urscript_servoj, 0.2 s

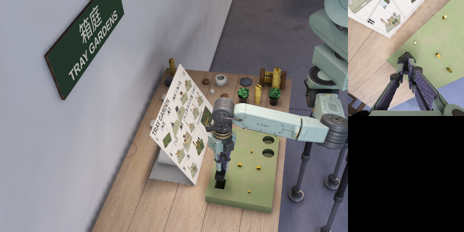R joints -63 111 77 91 76 100 46, 744 149 982, 9 10 -99, -97 -22 -11, 9. Torso joints 589. Base. Camera 1095 949 2091, -18 -70 -69, -94 33 -10
servoj([-1.1006, 1.9328, 1.3517, 1.5822, 1.3323, 1.7482, 0.8056])
rq_move(235)
set_torso([0.589])
set_base([0.000, 0.000, 0.0000])

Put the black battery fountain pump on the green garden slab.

servoj([-1.1139, 1.9071, 1.3779, 1.5979, 1.3638, 1.7201, 0.8077])
rq_move(254)
